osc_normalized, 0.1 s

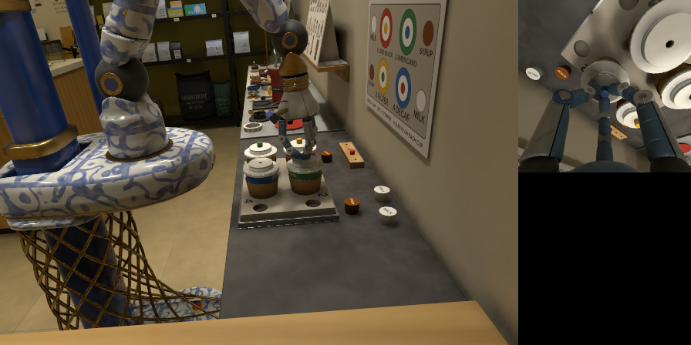R 453 -41 132, 7 -1 -100, -31 95 -3, 13, tips 0 -14 147, 12 7 147, -13 7 147. Base. Camera 369 -808 453, -3 90 -43, 100 -1 -9

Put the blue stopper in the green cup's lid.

[0.000, 0.000, 0.028, 0.000, 0.000, 0.000, 0.73, 0.000, -0.021, 0.001, 0.015, 0.011, 0.002, -0.021, 0.011, 0.002, 0.000, 0.000, 0.000]
